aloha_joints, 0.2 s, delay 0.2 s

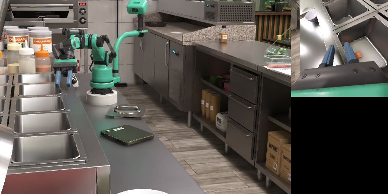R joints 68 60 83 14 36 166, 254 -563 223, 43 -69 -57, -87 -50 -5, 25. Camera 1212 -1670 543, -49 84 -24, 86 51 2
[1.188, 1.055, 1.455, 0.245, 0.633, 2.904, 0.33]

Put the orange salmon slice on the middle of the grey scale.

[1.200, 1.088, 1.370, 0.390, 0.737, 2.764, 1.00]
